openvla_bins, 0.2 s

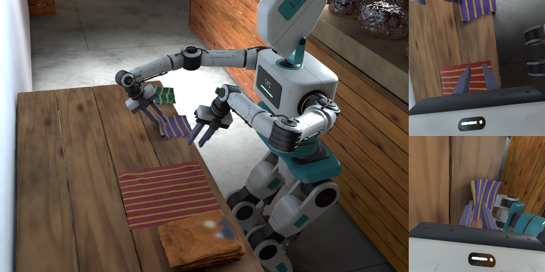R -184 -63 2008, 50 63 60, 81 -58 -7, 24. L -32 22 1754, -46 63 62, 87 18 46, 36. Base. Camera 1864, 6 -84 -53

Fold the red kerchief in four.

123 126 127 127 124 132 48 127 130 124 128 128 124 72 128 128 128
